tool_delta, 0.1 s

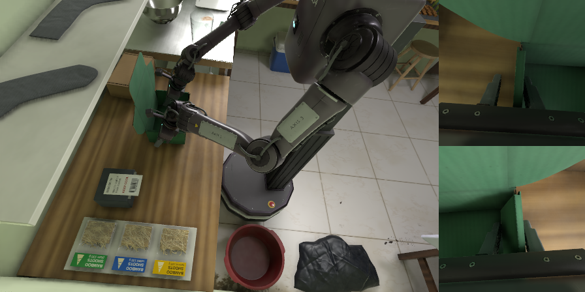R -176 796 738, -46 88 8, 2 -8 100, 34. L -180 796 509, -47 88 -7, 2 9 100, 34. Base. Camera 824, 8 85 53, 100 -10 0

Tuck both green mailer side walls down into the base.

R493499509500501500499 L492501509500501500500 B500500500
